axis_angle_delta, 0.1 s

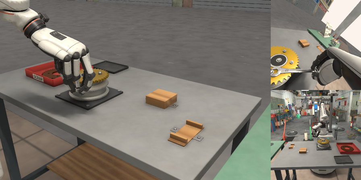R 447 -91 98, 8 -7 -99, 47 -88 10, 8, tips 18 52 175, 35 77 177, 8 85 179, -15 61 80, -31 60 72. Base. Camera 18 -751 409, 66 64 -39, 69 -73 -1

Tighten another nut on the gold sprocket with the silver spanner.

position: 0.1 0.6 0.0; rotation: 0.20 -0.84 0.50 0.1; gripper: 0.0; thumb: 0.5 2.8 -1.1; index: -0.3 -1.1 -0.5; middle: 0.0 -1.5 -0.7; ring: 0.0 0.0 0.0; little: 0.1 0.0 0.0
base: 0.0 0.0 0.0
